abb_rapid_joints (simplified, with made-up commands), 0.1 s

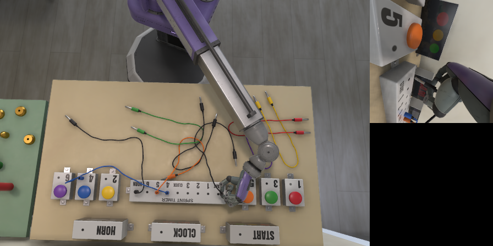R joints -53 86 268 -72 -71 15, 691 508 102, 49 -76 -42, 85 52 3, 0, tips 20 37 105, 19 57 103, 7 32 70, -8 29 64, -17 31 56. Torso joints 528. Base. Camera 718 388 1120, -21 -9 -97, -38 92 0
MoveAbsJ [-52.8,86.2,268.5,-71.6,-70.7,14.7], v10, fine, tool0;
g_MoveTo 0.0;
Set_thumb [19.7,36.5,104.8];
Set_index [19.2,57.2,103.4];
Set_middle [6.7,32.1,69.8];
Set_ring [-8.0,29.0,63.8];
Set_little [-16.9,31.2,55.7];
Set_torso [527.8];
Set_base [0.0,0.0,0.0];

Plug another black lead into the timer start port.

MoveAbsJ [-52.5,85.8,269.4,-71.7,-70.1,15.0], v80, fine, tool0;
g_MoveTo 0.6;
Set_thumb [19.3,52.0,91.3];
Set_index [21.7,44.2,95.9];
Set_middle [6.7,31.7,68.8];
Set_ring [-8.1,28.6,61.6];
Set_little [-16.1,31.2,54.1];
